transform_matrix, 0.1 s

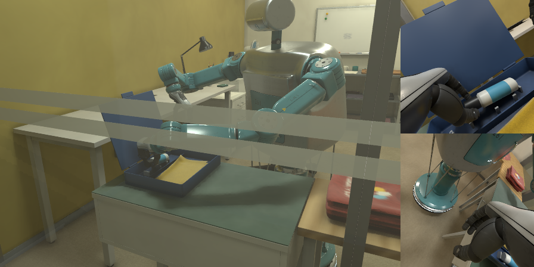R 424 -250 103, 16 -19 -97, -48 84 -25, 36, tips 15 21 124, 21 71 125, 4 72 125. L 656 -20 49, -9 -41 -91, -48 82 -32, 10, tips 15 -28 124, 15 -62 125, 6 -45 63. Base. Camera 975 968 471, -45 -84 -30, -88 47 -2
right matrix: -0.864 -0.476 0.163 0.424 -0.501 0.844 -0.191 -0.250 -0.046 -0.247 -0.968 0.103; gripper: 0.036; thumb: 0.015 0.021 0.124; index: 0.021 0.071 0.125; middle: 0.004 0.072 0.125
left matrix: -0.872 -0.480 -0.089 0.656 -0.409 0.817 -0.406 -0.020 0.268 -0.318 -0.909 0.049; gripper: 0.010; thumb: 0.015 -0.028 0.124; index: 0.015 -0.062 0.125; middle: 0.006 -0.045 0.063
base: 0.000 0.000 0.000

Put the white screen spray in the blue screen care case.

right matrix: -0.864 -0.476 0.163 0.424 -0.501 0.844 -0.191 -0.250 -0.047 -0.247 -0.968 0.103; gripper: 0.035; thumb: 0.015 0.020 0.125; middle: 0.004 0.073 0.125
left matrix: -0.865 -0.488 -0.119 0.657 -0.399 0.811 -0.428 -0.020 0.305 -0.323 -0.896 0.038; gripper: 0.000; thumb: 0.018 -0.043 0.120; index: 0.017 -0.049 0.121
